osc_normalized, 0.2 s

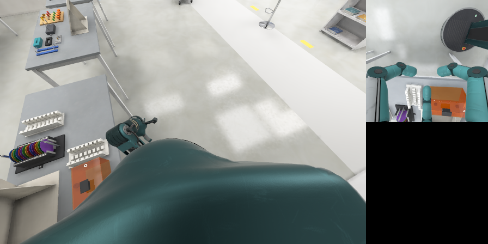R 382 129 1055, 9 4 -100, -92 40 -7, 46, tips 0 -31 136, 27 16 137, -27 15 137. Base. Camera 91 -19 1674, 44 -12 -89, -28 -96 0

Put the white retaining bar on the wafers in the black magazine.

[0.000, 0.000, 0.000, 0.000, 0.000, 0.000, 0.37, 0.000, 0.000, 0.000, 0.000, 0.000, 0.000, 0.000, 0.000, 0.000, 0.276, 0.015, 0.188]
